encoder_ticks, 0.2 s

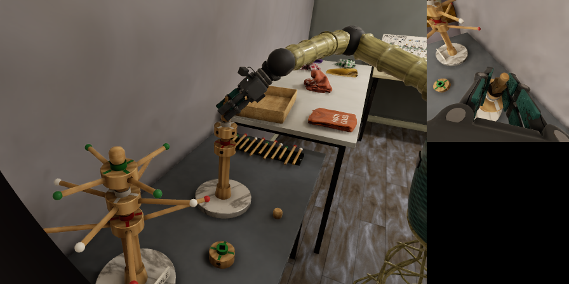R joints 104 36 84 115 -116 -54 54, 767 72 376, 59 46 -67, 61 -79 0, 30. Torso joints 619. Camera 330 903 756, 44 -76 -47, -86 -51 2
3226,2455,3006,3358,726,1437,2666,30,619

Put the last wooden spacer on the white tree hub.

3223,2454,3002,3360,720,1440,2670,0,619
